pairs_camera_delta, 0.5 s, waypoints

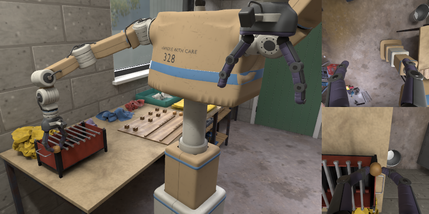R -457 177 1018, 0 95 33, -56 27 -78, 22, tips 0 -19 145, 0 20 146. L 183 -36 441, -1 94 34, -72 -24 65, 126, tips 0 75 146, 0 -74 147. Base. Camera 672, 1 -94 -34

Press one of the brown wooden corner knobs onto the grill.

R: position x=+1 y=+10 z=+3 grip=-15 thumb thumb_x=+0 thumb_y=+34 thumb_z=-19 index index_x=+0 index_y=-49 index_z=-34 | L: position x=+1 y=+0 z=+0 | base forward=+0 left=+0 turn_left=+0.0
